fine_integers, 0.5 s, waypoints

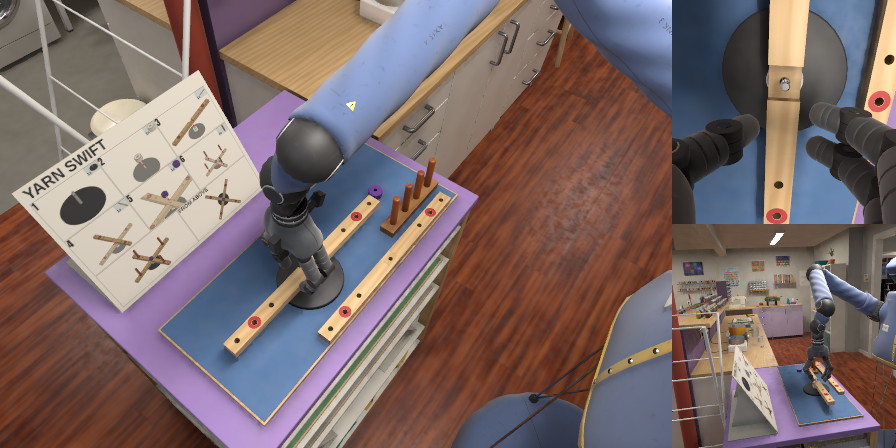R 724 156 97, 0 0 -100, -99 11 0, 39, tips 0 -32 177, 15 30 178, -15 30 178. Camera 408 523 908, 31 -50 -81, -85 -53 0
72359,15650,9701,20902,-23409,23,3938,0,-3181,17698,1517,3004,17828,-1517,3009,17815

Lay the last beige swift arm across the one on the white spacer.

65881,9467,11147,20897,-23383,21,4007,0,-3246,17697,1517,2933,17823,-1517,2938,17811
